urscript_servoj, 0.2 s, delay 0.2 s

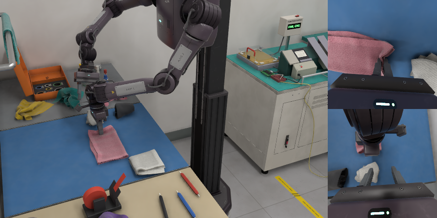R joints 52 56 -78 101 -46 -11 28, 483 -147 926, 24 43 -87, 97 0 26, 52. L joints 25 -6 -38 55 -38 -80 75, 459 -26 799, 0 10 -99, 0 -99 -10, 6. Torso joints 864. Base. Camera 770 1390 1744, -35 -79 -50, -91 41 -1
servoj([0.9137, 0.9726, -1.3690, 1.7640, -0.7961, -0.1927, 0.4854]) # right
rq_move(133) # right
servoj([0.4337, -0.1085, -0.6680, 0.9675, -0.6620, -1.4027, 1.3015]) # left
rq_move(241) # left
set_torso([0.864])
set_base([0.000, 0.000, 0.0000])

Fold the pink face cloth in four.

servoj([0.9139, 0.9746, -1.3684, 1.7656, -0.7966, -0.1921, 0.4859]) # right
servoj([0.3715, -0.0805, -0.5432, 1.0961, -0.8191, -1.4076, 1.3497]) # left
rq_move(244) # left
set_base([0.000, 0.000, 0.0004])
